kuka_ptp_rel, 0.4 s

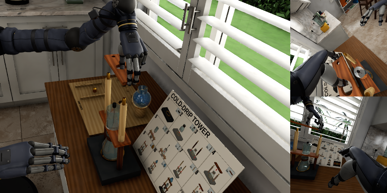R joints 67 66 -61 112 -93 25 -160, 579 -166 1040, 30 61 -73, 77 30 57, 96, tips 15 -12 123, 21 106 124, 4 106 125, -13 107 122, -28 104 102. L joints 94 22 -43 56 75 -96 -18, 662 161 1150, 0 1 -100, -66 75 1, 77, tips 15 -1 124, 23 -93 126, 6 -93 125, -10 -43 56, -21 -39 55. Torso joints 612. Base. Camera 916 -548 1562, -21 81 -55, 94 31 10

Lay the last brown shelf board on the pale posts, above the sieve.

R: PTP_REL {A1 0.07, A2 -0.07, A3 -0.03, A4 0.07, A5 -0.30, A6 0.07, A7 0.30}
L: PTP_REL {A1 -0.29, A2 -5.16, A3 -1.08, A4 -1.27, A5 -2.26, A6 2.51, A7 2.95}
L: GRIP(62.0)
